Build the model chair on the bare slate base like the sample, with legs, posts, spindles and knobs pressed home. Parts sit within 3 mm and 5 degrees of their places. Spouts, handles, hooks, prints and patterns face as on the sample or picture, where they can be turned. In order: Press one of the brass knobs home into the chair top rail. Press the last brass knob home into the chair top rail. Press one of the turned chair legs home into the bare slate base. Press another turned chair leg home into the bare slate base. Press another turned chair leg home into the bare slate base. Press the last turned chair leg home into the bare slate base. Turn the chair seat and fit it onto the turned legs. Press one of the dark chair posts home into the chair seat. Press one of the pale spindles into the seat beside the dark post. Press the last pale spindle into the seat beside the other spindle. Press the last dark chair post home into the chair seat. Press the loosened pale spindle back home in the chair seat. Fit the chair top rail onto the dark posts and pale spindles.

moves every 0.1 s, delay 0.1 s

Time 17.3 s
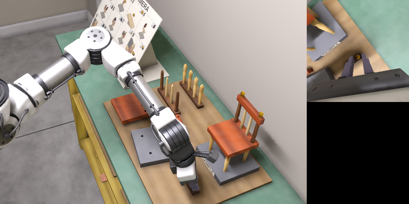C545 R538745409533594501500501400025e462668475

R501507501
R503514501499500500500
R503517500
R502514500
R501507499500500499500
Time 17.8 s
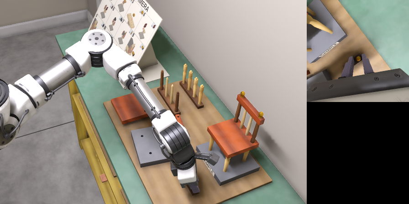C545 R538750410533594500500500400025e462672476

hold
R500500500
R500500500500500500475
hold
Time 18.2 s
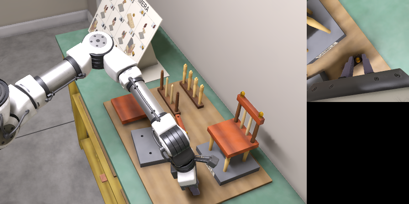C545 R539751409534594500500500400025e463673476

R500500500
hold
hold
hold
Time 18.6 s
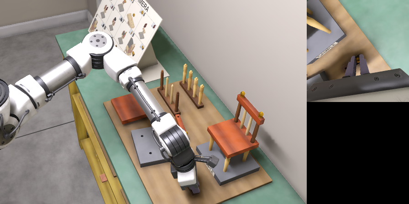C545 R539751409534594500500500400012e462673476

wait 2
R500492501e499491499
R499484503500499500500
R498478512500496500500
R497479523500493500500
R496482538500490500500
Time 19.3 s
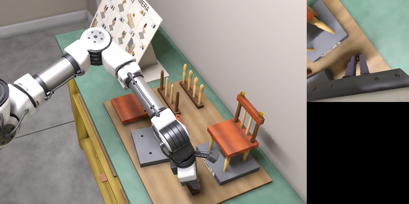C545 R538746411534594501502500400012e461669476

R494486549500487500500e472488519
R493491557500485500500e470490519
R493493558500483500500e471491517
R493496559500482500500e472495516
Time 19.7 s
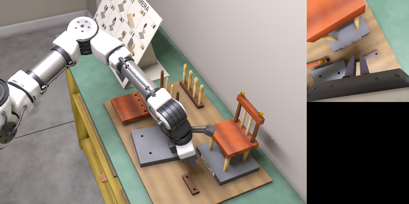C545 R536740429533594506519500402012e450665484

R493496559500481500500e473496514
R492497559500482500500e475497512
R492497559500482500500e476498511
R492499559501483500500e479499509
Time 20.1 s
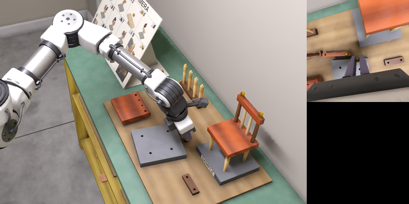C545 R533738453531594514543499410012e439663490

R493502557501484500500e481501508
R494505551501487500500e484503507
R494508543500489500500e488506506
R496512529500493500500e493507504
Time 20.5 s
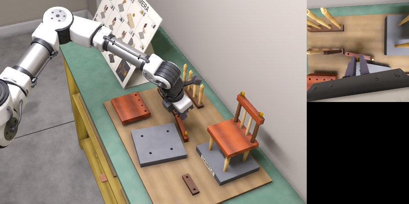C545 R530739476527594521562500422012e431663493

R498514516500496500500
R500509506
R500503502500499500500
R500500500
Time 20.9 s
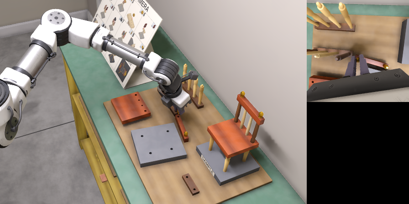C545 R528744485525594523567500426012e429666494

hold
hold
hold
R499503500
R499505500
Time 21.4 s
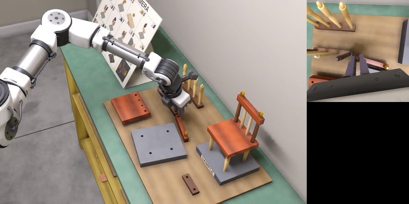C545 R528744485525594523568500427012e429666494

R499507500
R499506500
R500505500
R500505500
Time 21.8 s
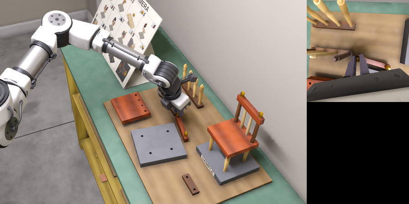C545 R528746485525594523568500426012e429668495

R500505500
R500505499
R500504500
R500504500
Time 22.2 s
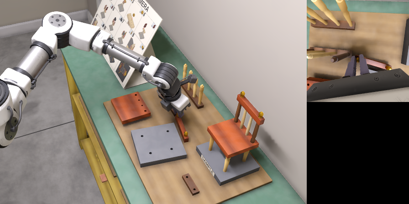C545 R528747485525594523568500427012e429669495

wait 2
R499501500
R499499500500500500510
R500499500500500500509
hold
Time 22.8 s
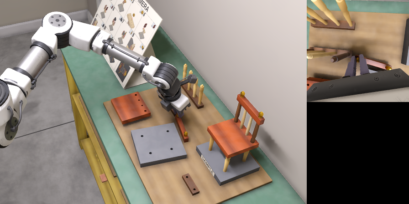C545 R528747485525594523568500426012e429669495

R500500500
hold
hold
R500499500499500501500
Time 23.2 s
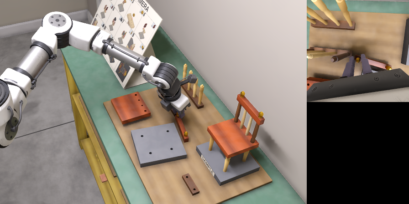C545 R528747485525594523568500426021e429669495

R500496500496500505500
R499493499492500509500e510497496
R499491498490499512500
R499491499489499512500
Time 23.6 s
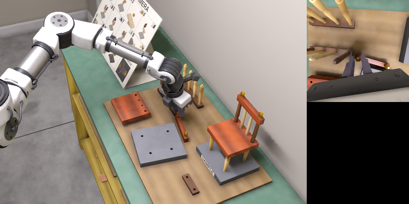C545 R528745484517597516568500427021e431668494

R500493499489499512500
R499494500490500511500
R500496499493500508500
hold
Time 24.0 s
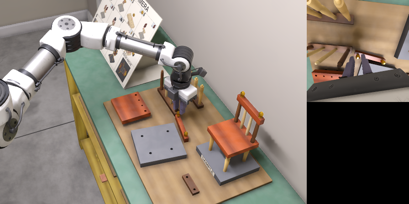C545 R527742484501600502569500427021e437670492

R500500499
hold
hold
R500500501500500500479
hold
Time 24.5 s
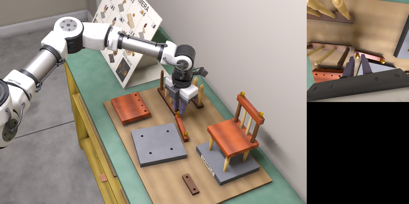C545 R527742484500600501569501427021e438671492

hold
hold
hold
hold
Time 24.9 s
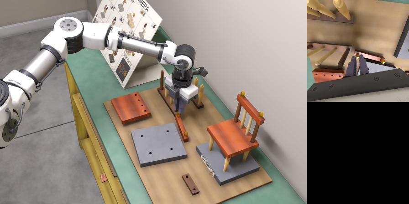C545 R527742484500600500569501427003e438671492

R500502500
R500505500
R499507500
R500507500
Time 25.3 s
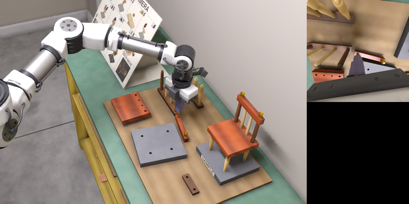C545 R527743484500600500569500427000e439671492

R500507500501500500500
R500510500
R499512500500500500500
R499512500
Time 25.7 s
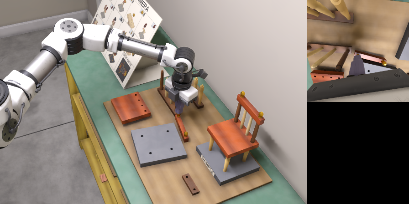C545 R527745484500600502569501427000e439672492

R499510500
R499512499
R499513499e500502500
R499514499
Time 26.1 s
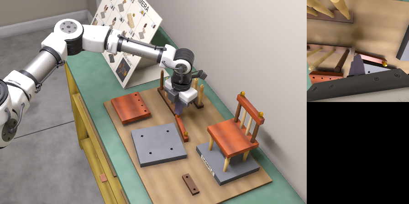C545 R527746484501600501569500427000e438673492

R499515499
hold
hold
R499506500
R499499500
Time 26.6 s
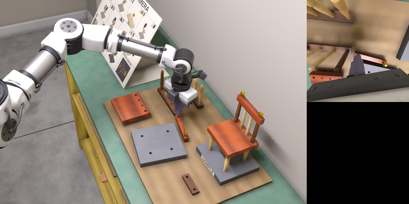C545 R527746484501600502569501428000e439672492

R500498500
hold
hold
hold
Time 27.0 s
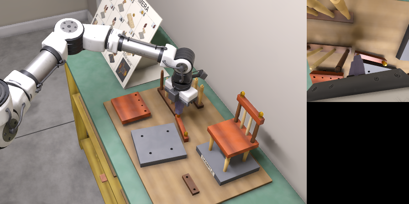C545 R527745484500600501569501427000e438672492

hold
R501491500501501499500
R504481499
R514474498503502496500e506486495
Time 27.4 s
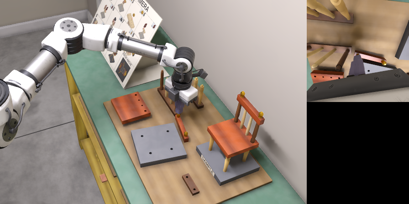C545 R528743484501600502568501427000e438672492

R526474497505504494500e513486491
R537475500508506491500e518487488
R542477505509507490500e518492488
R537479516509507489500e512494492
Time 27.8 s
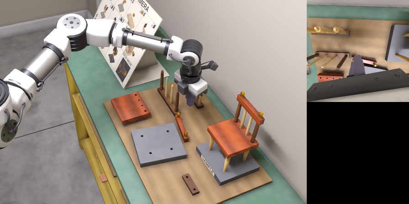C545 R539732484510599509564501423000e443666489

R528482526507506489525e503497498
R516486536507505490500e492499504
R507490539506505491500e486501508
R501496533505504493500e485500508
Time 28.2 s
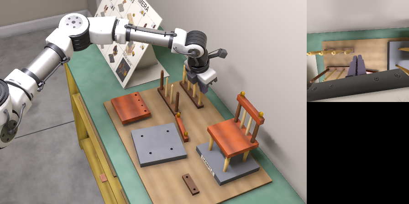C545 R549726495525595518557501418009e445665487

R498500524503503495500
R498502512
R499501505
hold
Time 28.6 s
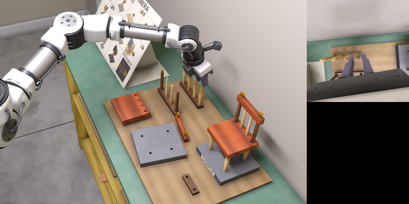C545 R548725503531593520554501416025e440666490

hold
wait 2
R501507501
R502514502
R504522502
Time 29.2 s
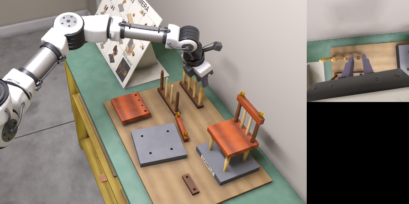C545 R548727504531593521554501416025e440666490

R505525503
R504526503
R502526503e504512500
R502521501e503507499
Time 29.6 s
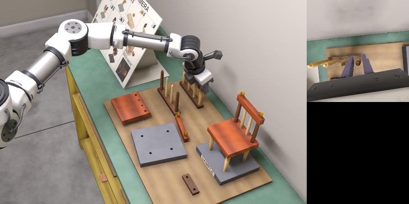C545 R550737505531593521554501416025e442672490

R501515500
hold
R500502500
hold
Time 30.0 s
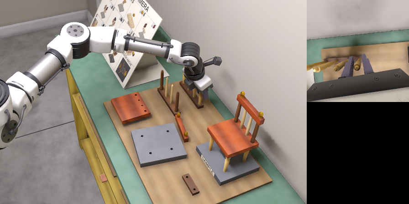C545 R550742505531593521554501416025e443674490

R500500500500500500475
hold
hold
hold
hold
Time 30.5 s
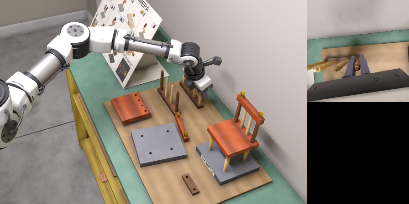C545 R550742505531593521554501416013e443674490

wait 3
R500492500
R499484499
R494477493500501500500
R487477485500502500500
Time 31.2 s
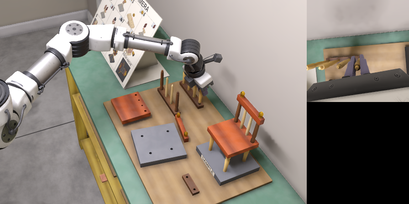C545 R550738505531593521554501416013e443673490

R478480474500503500500e478480507
R471484465500503500500e474478507
R466489459500503500500e472480507
R464494456500504501500e472484506
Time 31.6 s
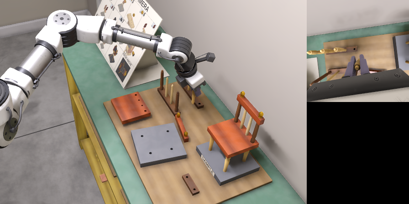C545 R541730493532593520551501414013e435666492

R463497456499504501500e475485504
R464500457499504501500e478487503
R468504461500503500500e483491502
R473509467500503500500e488496502
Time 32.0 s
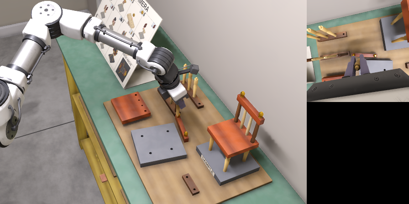C545 R527729476533593518546501411013e424659494

R482514478e494501502
R491515489
R497510495
hold
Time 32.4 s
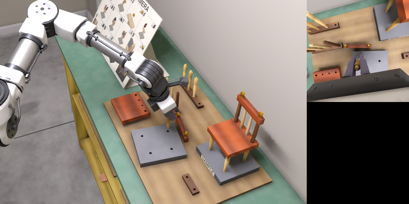C545 R520734468533593517544501410013e421659495

R500500500
hold
hold
R500503500
R500506500
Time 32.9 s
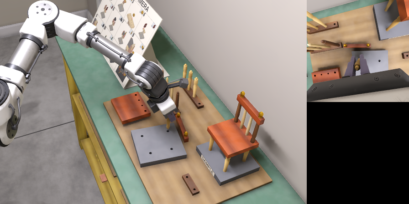C545 R520735468533593517544501410013e421659495

R500507500
R501506500
R501505500
R500505500
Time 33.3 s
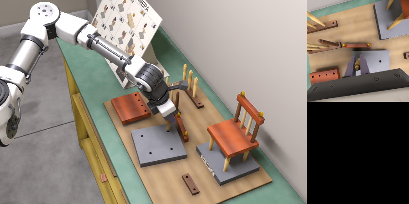C545 R520737468533593517544501410013e422661495

R500505500
R500506500
R500509500
R500512500500501501500
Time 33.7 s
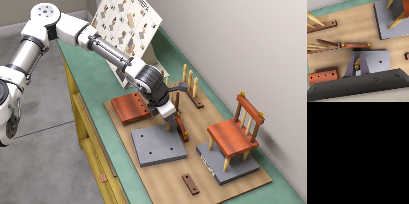C545 R520738467533593517544501410013e422662495

R500514501
R500515501499500501500e503505500
R500516501
R500517501
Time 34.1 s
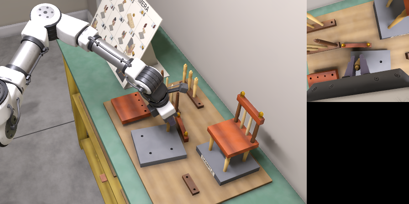C545 R520739467533593517544501410013e423662495

hold
hold
R501502501500500500500
hold
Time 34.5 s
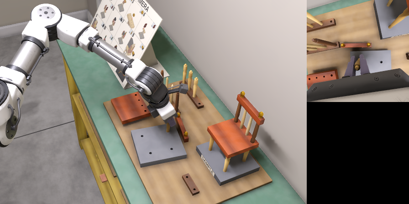C545 R520740467533593517544501410013e423662495

hold
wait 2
R501501500
R501501500500500499510
R501501500500500499508
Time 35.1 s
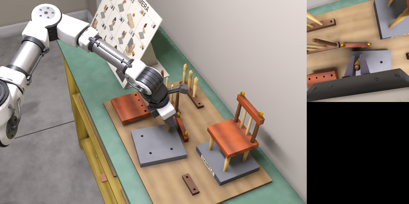C545 R520740467533593517544501410013e423663495

hold
hold
hold
hold
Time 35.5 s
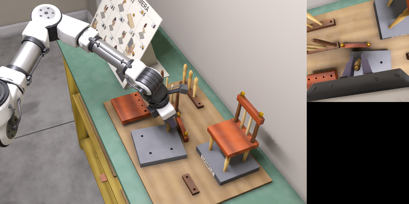C545 R521741467534593517544500410021e422663496

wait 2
R500490500
R499479500
R499466500e495480495
R500461500e494488498
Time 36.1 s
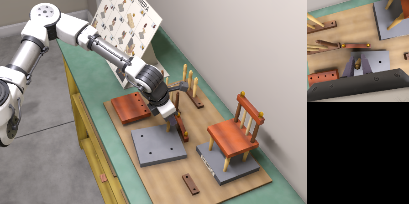C545 R521737467534593517544500410021e421661495

R501461502e495498500
R502467505500499501500e496500501
R506475513
R512481522500498500505
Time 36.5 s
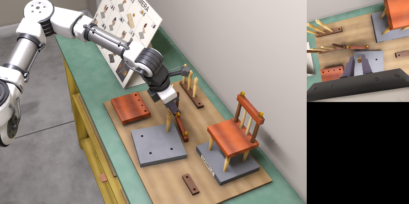C545 R521722468533593517544500410021e419658495

R519490535500496500500
R524496544500495500500e511505499
R525502548500494500500e514508499
R526504549500494500500e517509498
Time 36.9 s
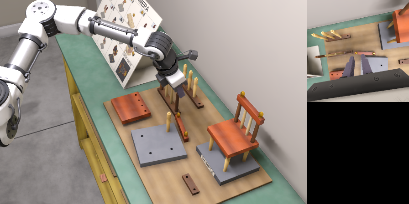C545 R527716481532593518548500412021e422659495

R526507550501494500500
R526509549501494500500
R523512544500495500500
R520515538500496500500
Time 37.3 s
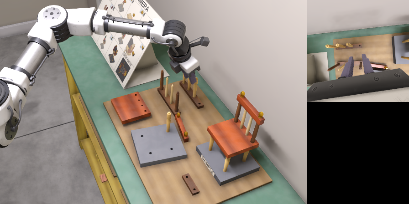C545 R538719501530593521555501417026e430663493

R514516527501497499500e514512497
R509516516501498499500e508508498
R504510507
hold
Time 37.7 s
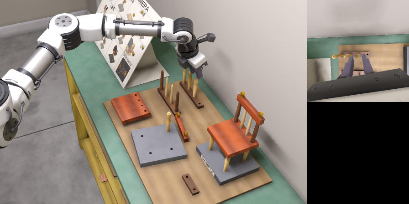C545 R544725513529593522559501419026e436669492

hold
hold
R501506501
R502514502
R504522503
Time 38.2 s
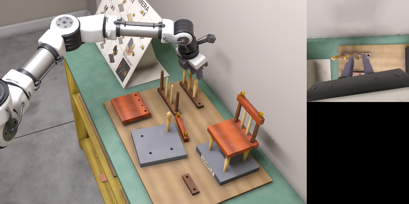C545 R544726513530593523559501419026e437670492

R504525503
R503527502e503513500
R503525502e504509499
R502520501e504507499
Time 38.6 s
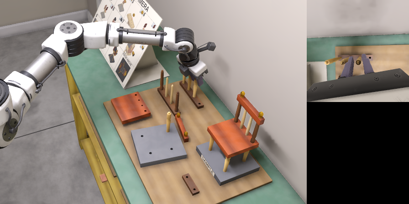C545 R545736515529593522559501419026e438675492

R501514501e501507500
R500507500
hold
hold
